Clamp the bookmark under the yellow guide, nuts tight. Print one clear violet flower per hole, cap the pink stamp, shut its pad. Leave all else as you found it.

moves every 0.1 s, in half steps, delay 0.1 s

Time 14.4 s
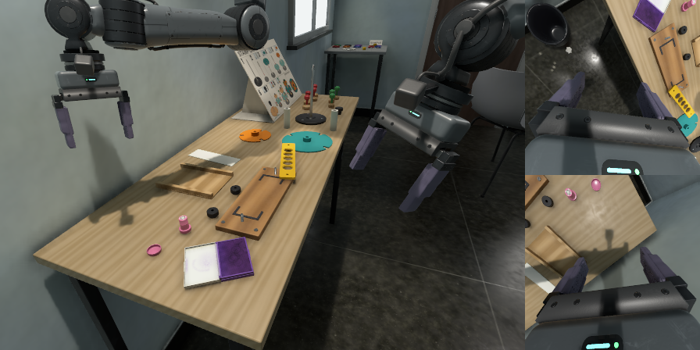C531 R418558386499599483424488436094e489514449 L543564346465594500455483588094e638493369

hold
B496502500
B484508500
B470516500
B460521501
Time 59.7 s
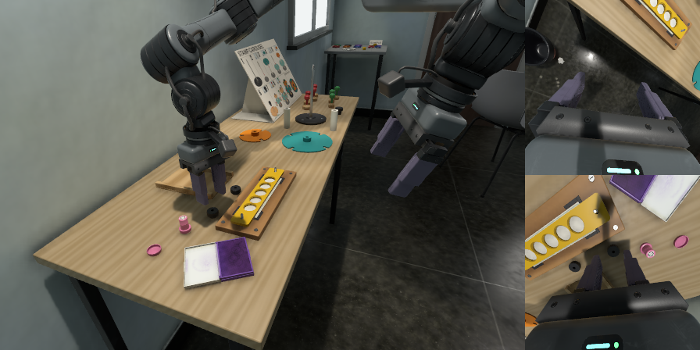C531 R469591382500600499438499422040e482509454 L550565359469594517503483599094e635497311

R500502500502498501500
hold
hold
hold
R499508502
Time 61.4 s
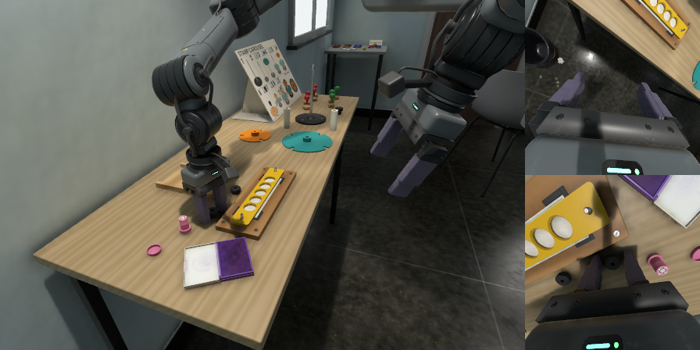C531 R469603382500600500439500421040e484505448 L550565359469594517503483599094e635497311

R500500500500500500479
hold
R500500500
hold
hold
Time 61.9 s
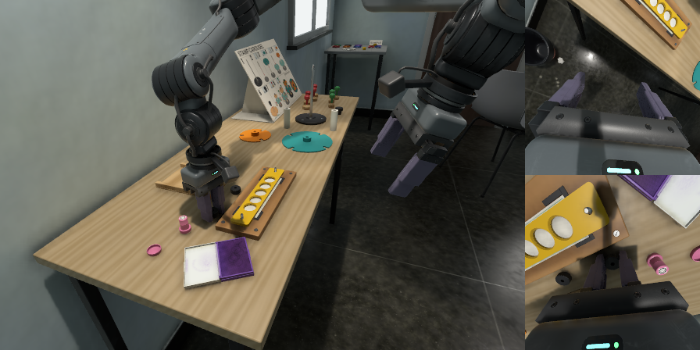C531 R469603382500600500439500421025e484505448 L550565359469594517503483599094e635497311

hold
R500500500500500500494
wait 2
R500486500
R500470500e484474505
R499452497e477456503
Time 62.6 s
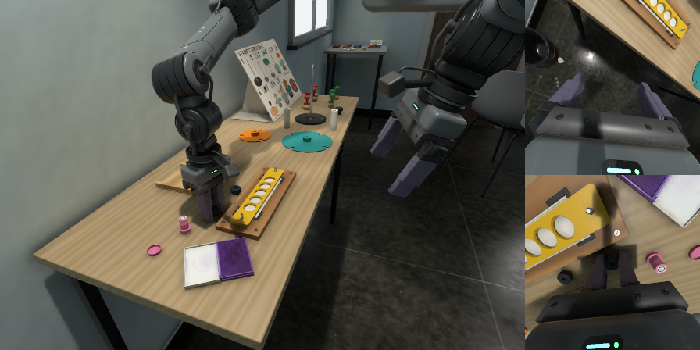C531 R469600382500600500439500421024e482503448 L551565359469594517503483599094e635497311

R507444495e478450502
R529454485e489460491
R549474475
R565488466
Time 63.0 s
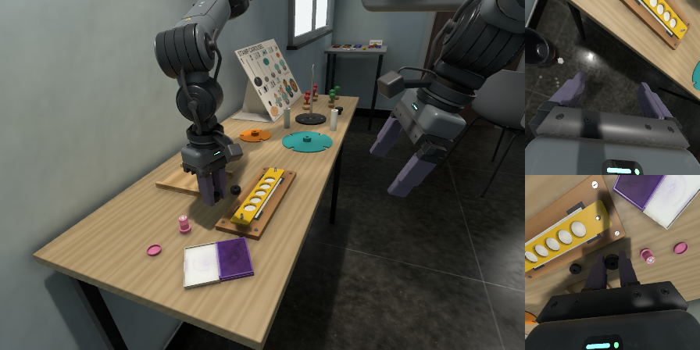C531 R475591379500600500439500421024e480495447 L550565359469594517503483599094e635497311

R567498462e521498466
R551510471e519494467
R530518483e516500477
R512516495
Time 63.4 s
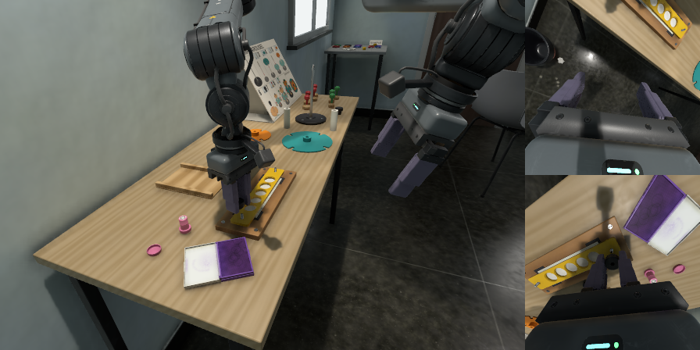C531 R486592373500600500439500421024e484495440 L550565359469594517503483599094e635497311

R503510499
hold
R500502500
hold
hold
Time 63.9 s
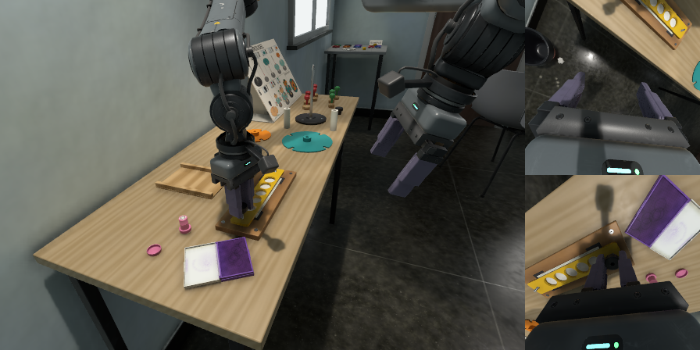C531 R486594373500600500439500421024e484496440 L550565359469594517503483599094e635497311

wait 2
R501502498
R501506498
R501508498
R500510500
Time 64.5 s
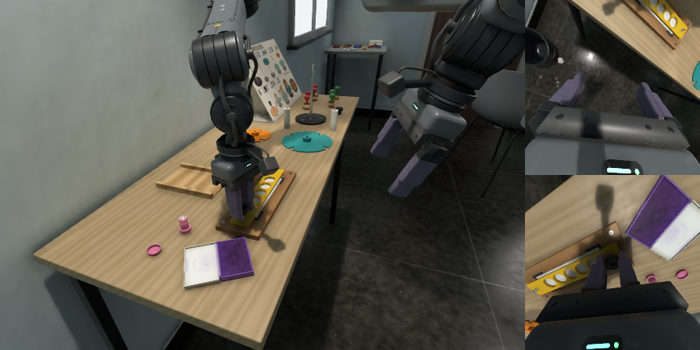C531 R486595372500600500439500421024e485496439 L550565359469594517503483599094e635497311

R500512500
R500514500
R500512500
hold
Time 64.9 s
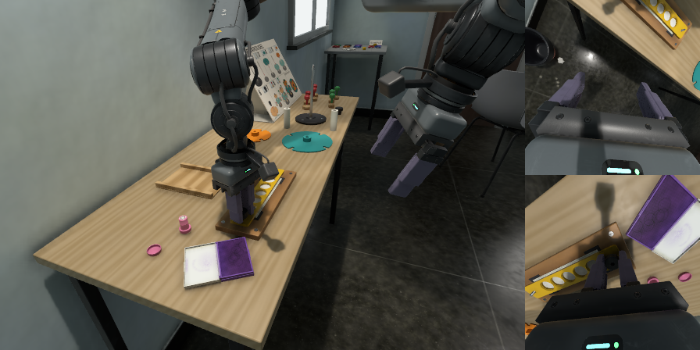C531 R486597372500600500439500421024e486497439 L550565359469594517503483599094e635497311

R500500500
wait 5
R500500500500500500514
hold
hold
hold
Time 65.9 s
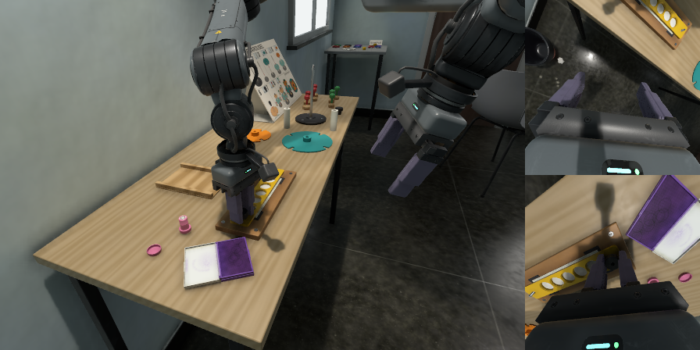C531 R486597372500600500439500421034e486497439 L550565359469594517503483599094e635497311

hold
R501494498
R500484500
R500472500
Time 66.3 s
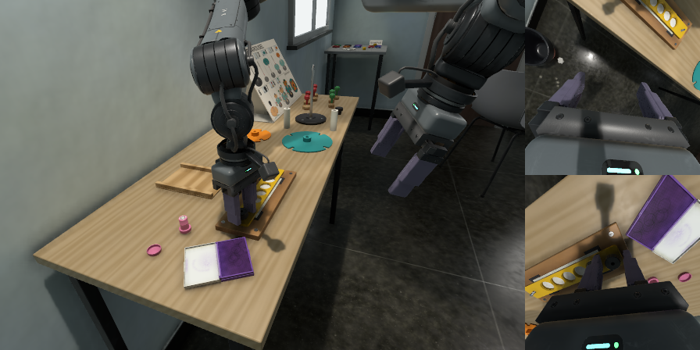C531 R486596372500600500439500421038e486497439 L550565359469594517503483599094e635497311

R500462500
R500466500
R500476500
R502488501
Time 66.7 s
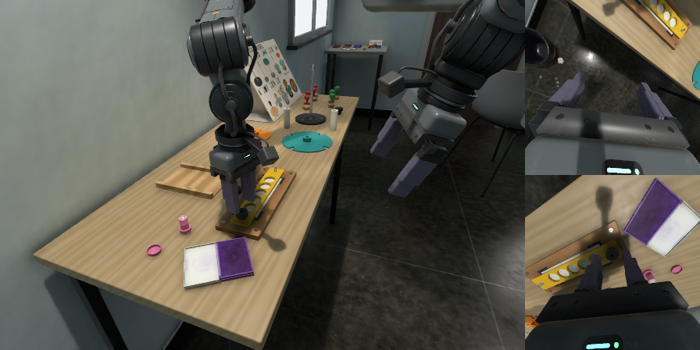C531 R486589372500600500439500421038e483493440 L550565359469594517503483599094e635497311

hold
hold
hold
B501499494
B502497479
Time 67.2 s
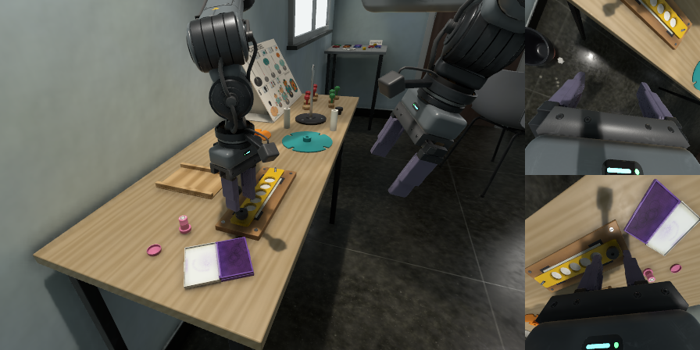C531 R486588373500600500439500421038e483493440 L550565359469594517503483599094e635497311

B503494462
B504492449
B505491444
B505492449
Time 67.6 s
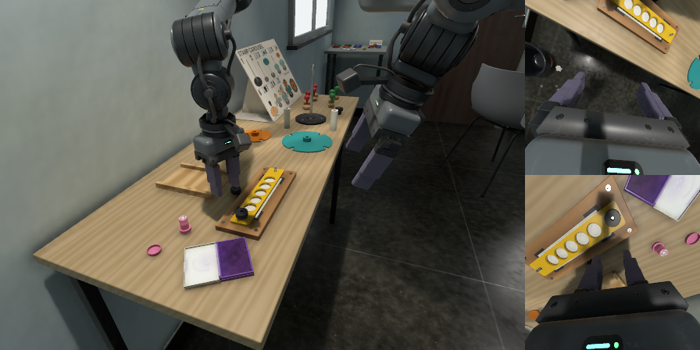C531 R475588388500600500430500429038e481493453 L537565367471594521515483597094e619497309

B504494463
B502497481
hold
hold
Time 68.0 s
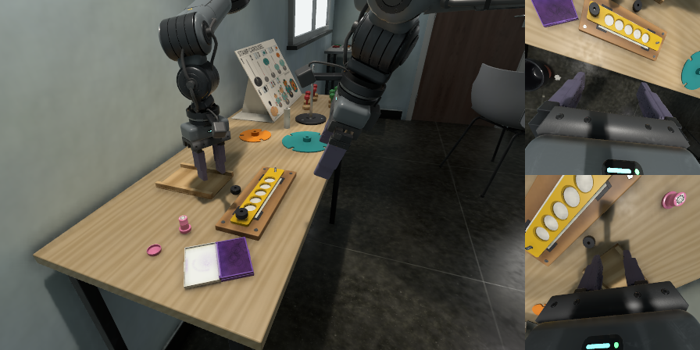C531 R467588401500600500423500436038e479493468 L527565374473594523524483595094e600497309

hold
hold
R511502505500484500500
R529506509500466500500
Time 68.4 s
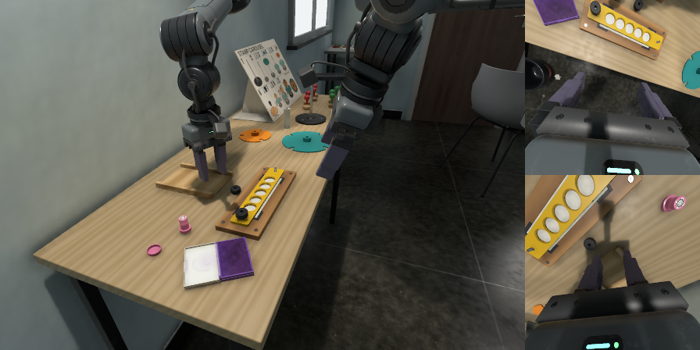C531 R468588401500600500424500435038e479493467 L527565374473594523524483596094e600497309

R544510513500450500500e492488512
R550512515500440500500e491480508
R540510512500450500500e494486506
R524506510500470500500e496494505
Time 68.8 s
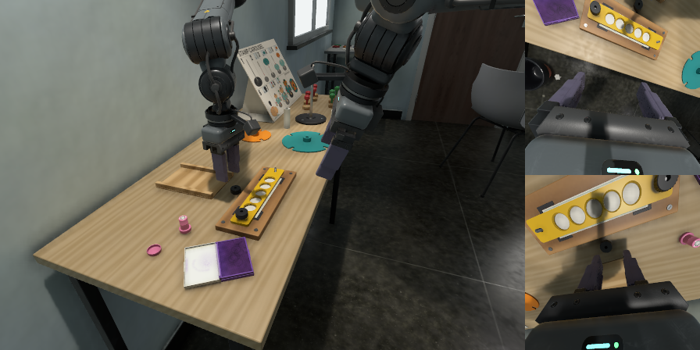C531 R478591404499600500458500409038e478490470 L528565374473594523524483596094e600497309

R509502505501486498500
hold
hold
hold
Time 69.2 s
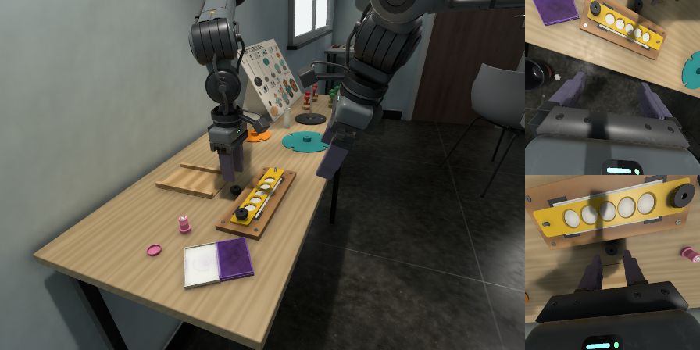C531 R480591404500600500464500407038e477490470 L528565374473594523524483596094e600497309

hold
R500508500
R502516501
R502526501
R500532500
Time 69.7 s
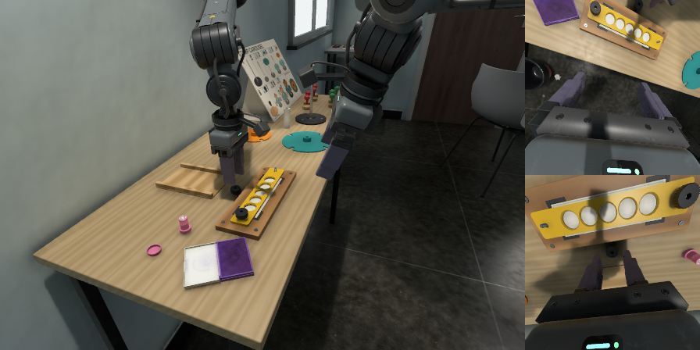C531 R480594404500600500464500407038e478492469 L528565374473594523524483596094e600497309

R500532500
R501530498
R500526500
R500522500
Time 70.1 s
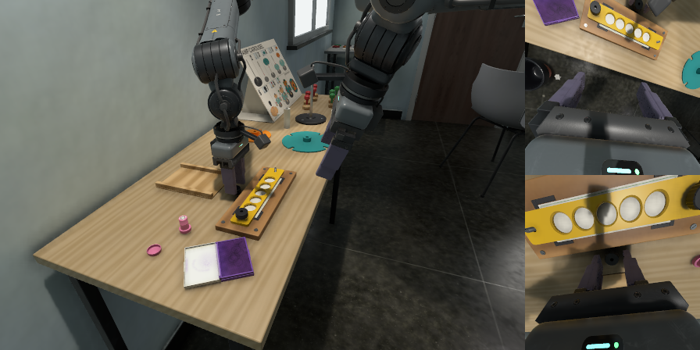C531 R480601404500600500464500407038e480495468 L528565374473594523524483596094e600497309

R500514500
R500508500
hold
hold
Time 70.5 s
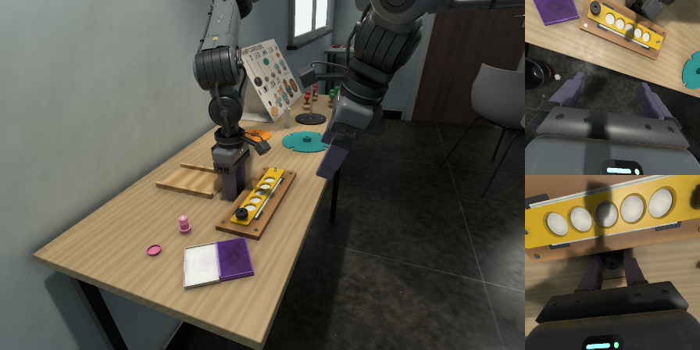C531 R480603404500600500464500407038e481496468 L527565374473594523524483596094e600497309

R500500500499500502481
hold
hold
hold
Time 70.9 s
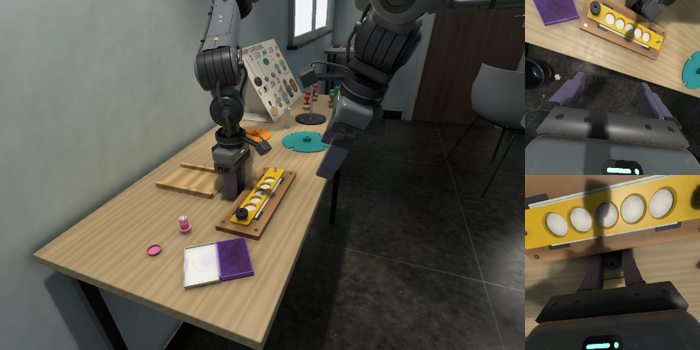C531 R480603404499600500464500407027e480496468 L528565374473594523524483596094e600497309

hold
hold
R500500500500500500493
R500500500500500500504
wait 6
R500482500 L492504500504480495460
R502460501 L482510499508456488460
R506446506500504500500 L471516499513434479460
